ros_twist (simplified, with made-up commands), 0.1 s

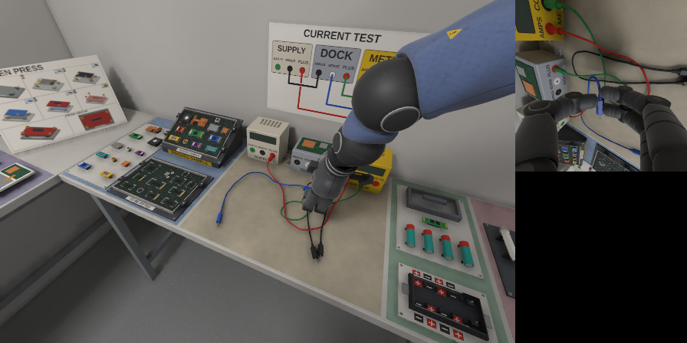R 582 109 86, 38 26 -89, -89 -15 -43, 3, tips 0 -16 159, 15 7 161, -15 13 160. Camera 130 37 529, 67 36 -65, 47 -88 0

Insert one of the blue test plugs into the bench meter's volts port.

twist: {linear: {x: 0.077, y: -0.116, z: 0.000}, angular: {x: 0.46, y: 0.22, z: -1.25}}
gripper: {position: 0.000}
thumb: {thumb_x: 0.000, thumb_y: 0.000, thumb_z: 0.000}
index: {index_x: 0.000, index_y: 0.000, index_z: 0.000}
middle: {middle_x: 0.000, middle_y: 0.000, middle_z: 0.000}
